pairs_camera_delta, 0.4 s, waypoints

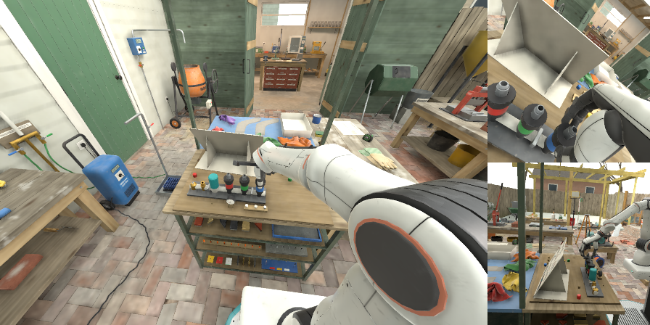R 83 88 798, 1 76 65, 16 -65 75, 41, tips 21 33 177, 34 96 178, 9 96 178, -14 61 79, -31 59 72. Base. Head 6 40. Camera 712, 0 -77 -64

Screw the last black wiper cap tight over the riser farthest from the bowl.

position x=+1 y=+0 z=+0 rotation rx=-0.2 ry=+13.9 rz=+11.0 grip=-14 thumb thumb_x=+2 thumb_y=+19 thumb_z=-4 index index_x=-1 index_y=-9 index_z=-2 middle middle_x=-1 middle_y=-8 middle_z=-3 ring ring_x=+0 ring_y=+0 ring_z=+0 little little_x=+1 little_y=-1 little_z=+0 | base forward=+0 left=+0 turn_left=+0.0
